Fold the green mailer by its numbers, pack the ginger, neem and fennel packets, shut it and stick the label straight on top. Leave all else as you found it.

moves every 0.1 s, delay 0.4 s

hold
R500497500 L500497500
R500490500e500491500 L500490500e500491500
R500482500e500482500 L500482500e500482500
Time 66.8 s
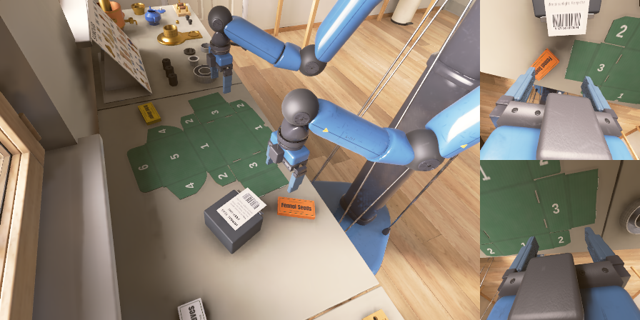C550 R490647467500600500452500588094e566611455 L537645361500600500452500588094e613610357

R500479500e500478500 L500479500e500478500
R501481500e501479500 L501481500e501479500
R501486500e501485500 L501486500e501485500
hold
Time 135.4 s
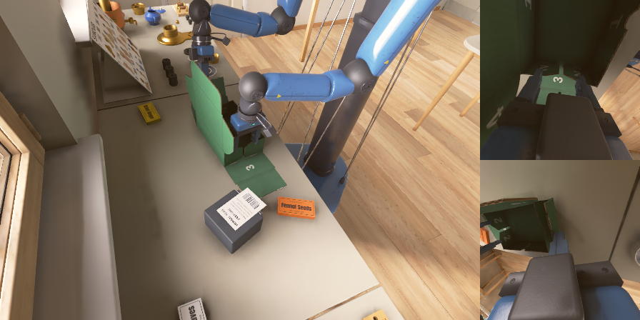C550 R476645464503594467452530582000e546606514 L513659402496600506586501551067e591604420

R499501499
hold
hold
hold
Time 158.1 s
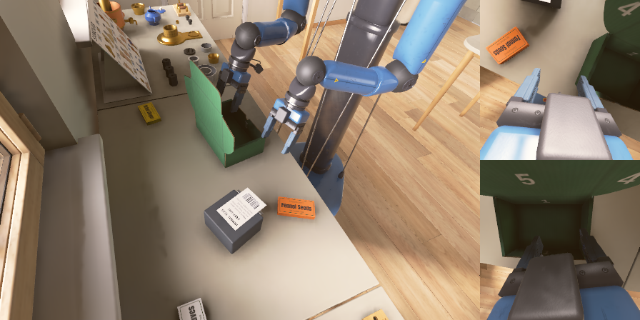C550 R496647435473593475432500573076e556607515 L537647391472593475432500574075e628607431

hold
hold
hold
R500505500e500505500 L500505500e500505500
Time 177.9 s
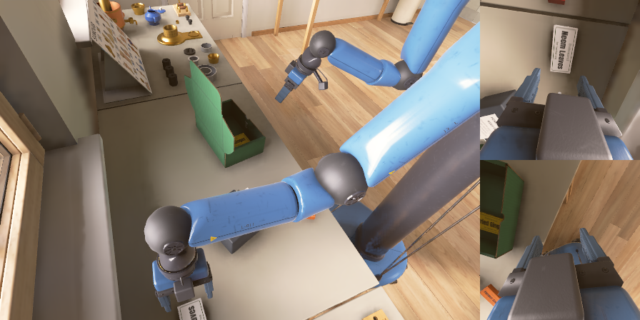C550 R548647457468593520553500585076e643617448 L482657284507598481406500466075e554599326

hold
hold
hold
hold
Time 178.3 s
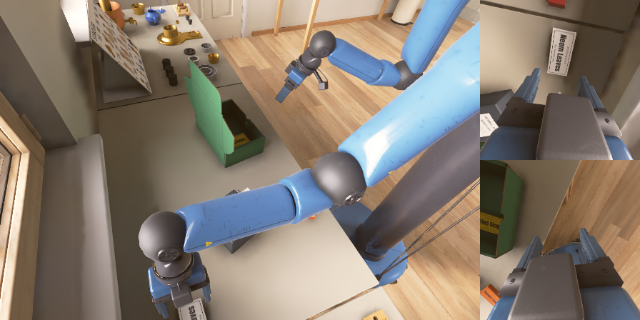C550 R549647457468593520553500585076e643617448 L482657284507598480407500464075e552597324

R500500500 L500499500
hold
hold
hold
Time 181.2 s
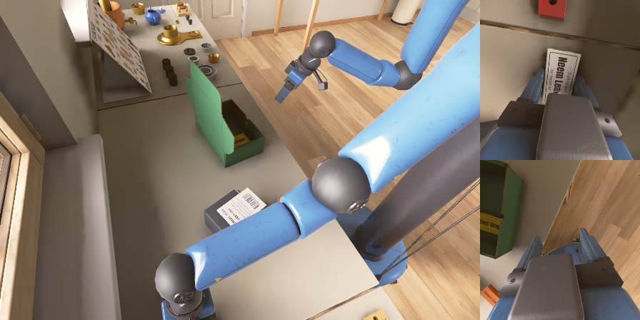C550 R548647457468593520553500585076e643617448 L486676274507598480406500466059e551594319

hold
hold
hold
L501481501
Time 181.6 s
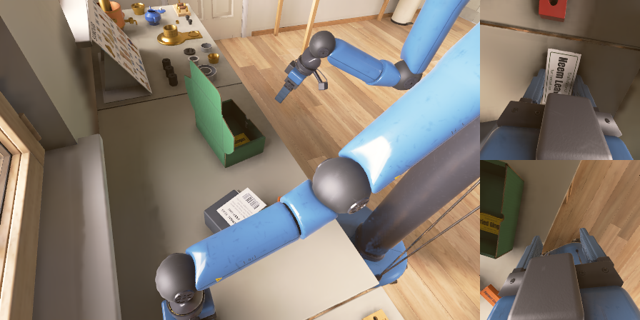C550 R548647457468593520553500585076e643617448 L487676274507598480406500466056e551594319

L501463503
L503455509
L506454516
L510460527500503500500
L513470536500506501500
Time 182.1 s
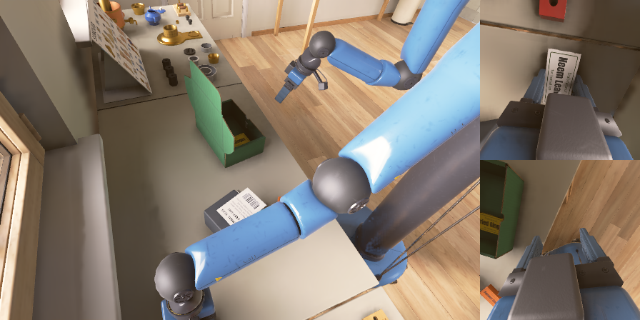C550 R548647457468593520553500585076e643617448 L486673274507598480406500466055e552595319

L515483543500509502500
L516493548500511502500
L518498550501512502500
L517499550501512502500
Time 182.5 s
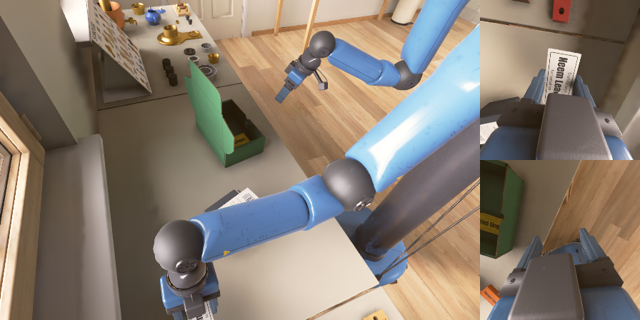C550 R548647457468593520553500585076e643617448 L489654281506598480405499468055e559601325

L517499550500512502500
L517500550500513503500
L517500549501513503500
L517499549501513503500
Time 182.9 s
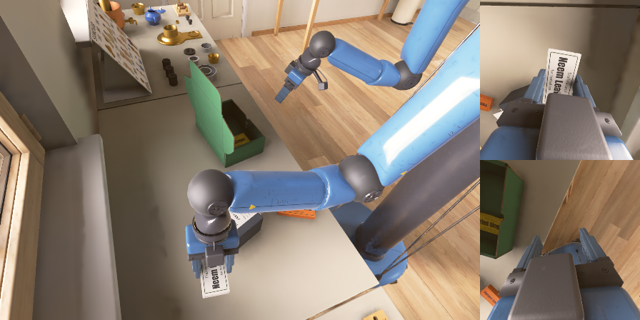C550 R548647457468593520553500585076e643617448 L496649301499598480402496483055e571610335

L517499550500512502500
L517499550500512502500
L517500550501513503500
L517500550501513503500
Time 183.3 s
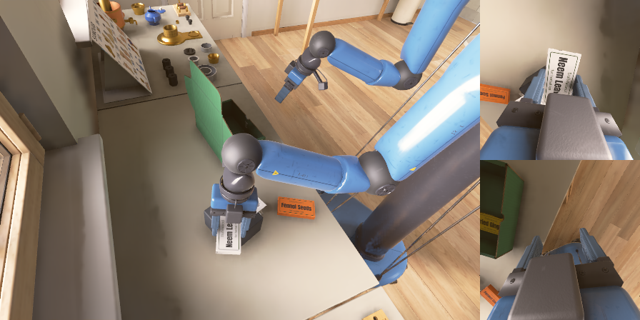C550 R548647457468593520553500585076e643617448 L504648323491598481400491502055e585614342

L517499550500512503500
L516499550500512503500
L516499550501513502500
L515499551501513502500
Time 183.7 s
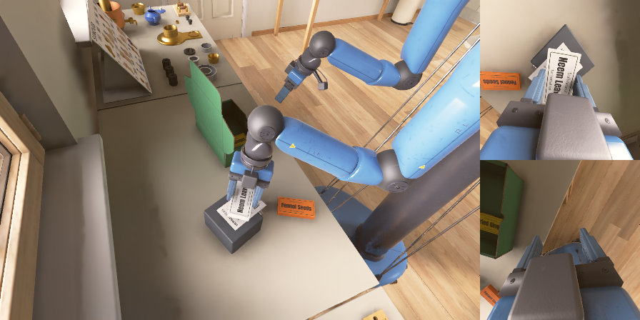C550 R548647457468593520553500585076e643617448 L511648345483597483403487521055e596616346

L510500552500513502500
L503500553500514501500
L494500552499514499500
L486501551498515497500
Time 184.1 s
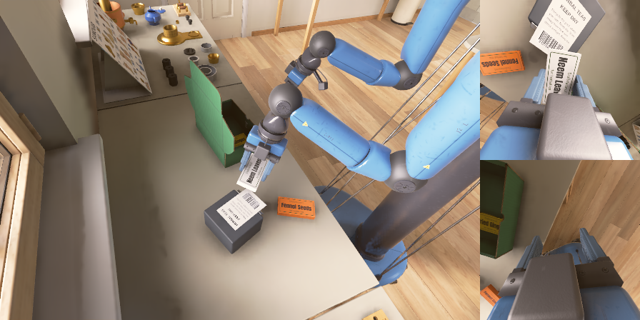C550 R548647457468593520553500585076e643617448 L519647367476596487410483539055e603617346

L478502548497515496500
L474502545497513496500
L472501544497513495500
L471501543497514495500
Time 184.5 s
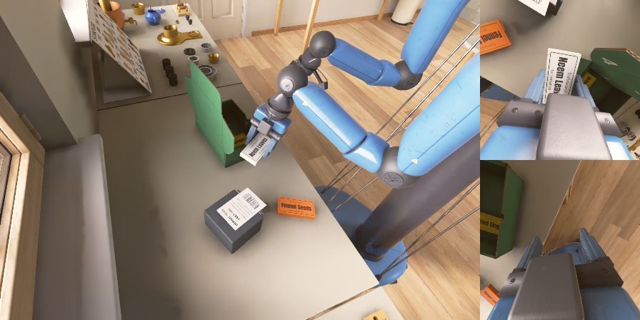C550 R548647457468593520553500585076e643617448 L521647389473596491420483557055e598616350

L471501542497513496500
L471502542497512496500
L471505542498509497500
L473508539499506498500
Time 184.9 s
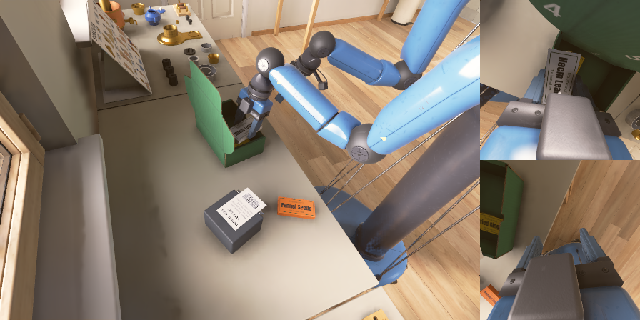C550 R548647457468593520553500585076e643617448 L510649410477597491433491574055e582611365

L484505524500503499500
L495501508
hold
hold
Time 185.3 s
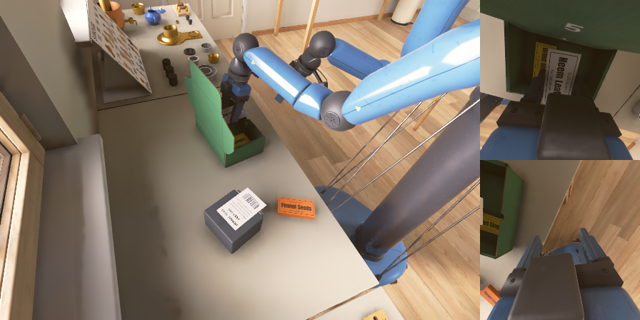C550 R548647457468593520553500585076e643617448 L498650429482598489447499585055e566600381

hold
L499500500
hold
hold
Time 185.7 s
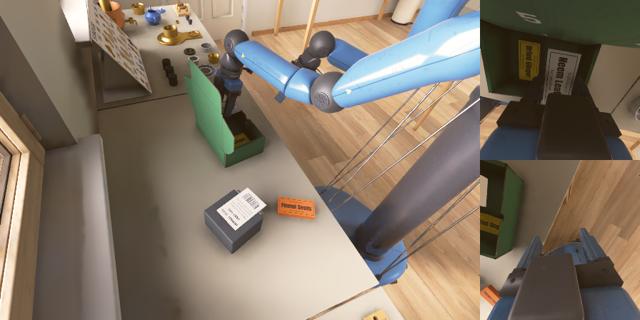C550 R548648457468593520553500585076e643617448 L493652435483598489449500586055e562594386

L500518500
L501537500
L501545500
L500542500
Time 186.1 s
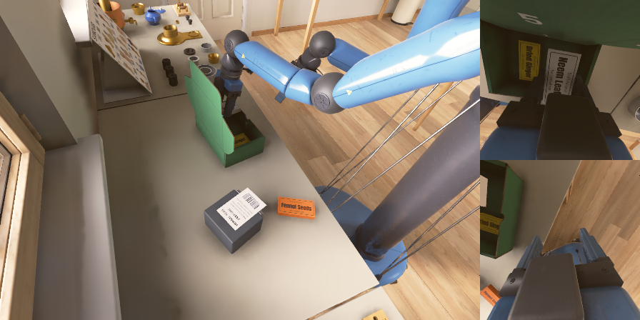C550 R548647457468593520553500585076e643617448 L493652435482598490449500586055e562594386

L500531500
L500519500
L501508500
hold
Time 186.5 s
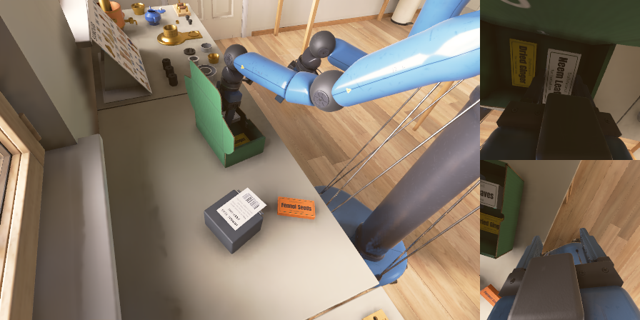C550 R548647457468593520553500585076e643617448 L493665435483598490449500586055e561593387

L500500500
hold
hold
L500500500500501500521
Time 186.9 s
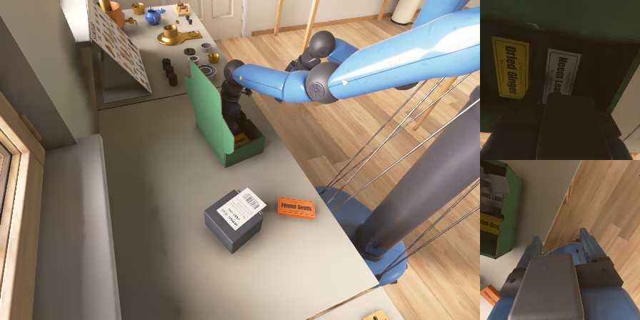C550 R548647457468593520553500585076e643617448 L493675435482598490449500586055e558590389

hold
hold
hold
hold
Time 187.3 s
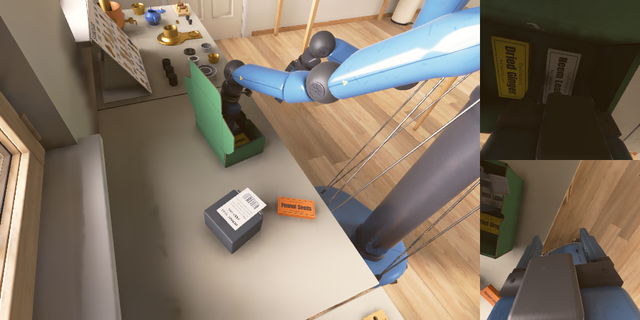C550 R548647457468593520553500585076e643617448 L493675435482598490449500586055e558589389

hold
hold
hold
L500482500
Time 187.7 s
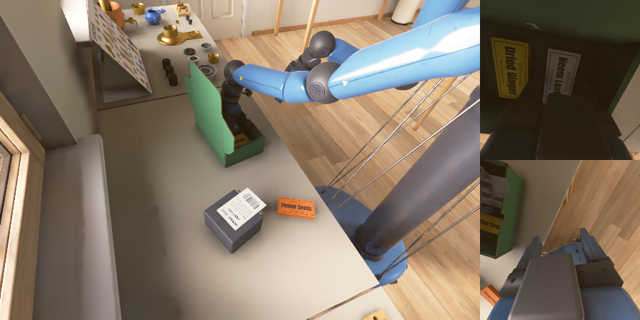C550 R548647457468593520553500585076e643617448 L493675435482598490450500586072e558590389

L500464500
L501457499
L503459497
L509464489
L517472479499501500500
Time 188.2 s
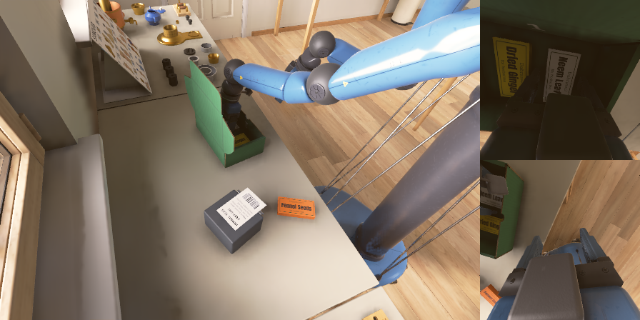C550 R548648457468593520553500585076e643617448 L493672435482598490449500586076e559591388

L525485469499504500500
L530495463500507500500
L533499460500509500500
L533500460499510500500
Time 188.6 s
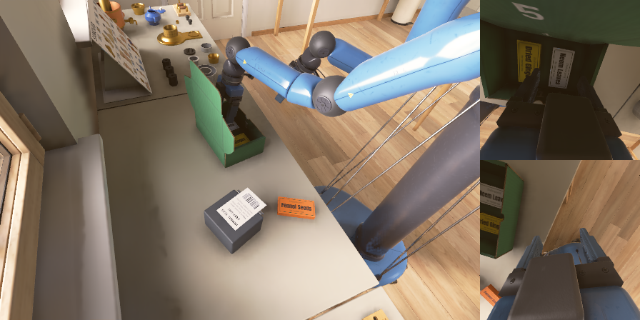C550 R548647457468593520553500585076e643617448 L495654433482598490450499586076e564597384

L533501461499511499500
L533501461499511499500
L532501461499510500500
L533501461500510500500
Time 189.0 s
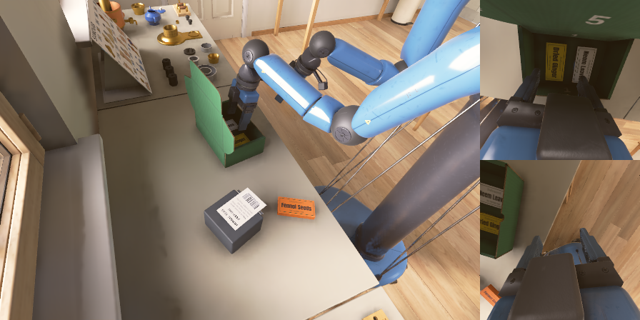C550 R548647457468593520553500585076e643617448 L507650418481598492458499591076e577608370

L533500461500510500500
L532500461499510500500
L532501461499510499500
L533501461500510499500
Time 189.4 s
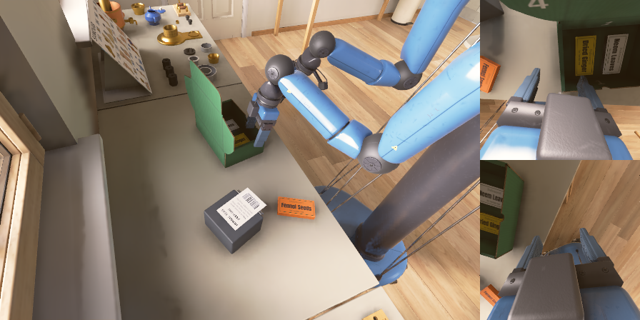C550 R548647457468593520553500585076e643617448 L521650401480598495473500596076e593615355

L532500462500510500500
L532500462499510500500
L532502462499510500500
L532506462500509500500
